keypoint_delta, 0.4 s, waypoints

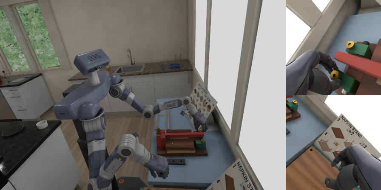R -6 645 493, 0 100 0, 100 0 4, 18, tips 15 24 125, 16 69 125, 7 44 74, -10 40 66, -22 39 59. L 314 788 933, 0 100 1, -75 -1 66, 19, tips 16 -31 124, 24 -66 125, 6 -66 126, -10 -40 59, -21 -39 53. Base. Camera 887, -6 43 90, 99 13 0

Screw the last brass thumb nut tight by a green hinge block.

R499500500505500500496500500t500499500i500500500m500500500r500500500l500500500 L499499499488501487514500513t500502500i501497500m500497500r500500501l500500501
